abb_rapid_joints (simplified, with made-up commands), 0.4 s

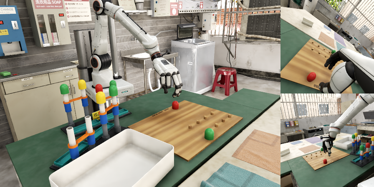R joints -25 6 123 -56 23 61, 588 202 937, 6 0 -100, 100 2 6, 63, tips 22 24 177, 34 108 178, 9 109 177, -14 57 94, -30 56 85. Torso joints 478. Base. Camera 1417 -451 1317, -82 46 -34, 50 86 -6
MoveAbsJ [-24.9,5.5,123.3,-55.8,23.0,61.0], v10, fine, tool0;
g_MoveTo 63.0;
Set_thumb [21.6,24.3,176.6];
Set_index [33.5,108.3,178.3];
Set_middle [8.5,109.0,177.5];
Set_ring [-13.9,56.9,93.5];
Set_little [-30.3,55.8,84.9];
Set_torso [477.6];
Set_base [0.0,0.0,0.0];

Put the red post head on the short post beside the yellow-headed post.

MoveAbsJ [-29.9,11.3,122.4,-70.4,24.4,80.4], v150, fine, tool0;
Set_thumb [21.8,24.8,176.8];
Set_ring [-13.9,56.9,93.4];
Set_little [-30.0,55.8,85.0];
Set_base [-0.1,0.1,0.0];
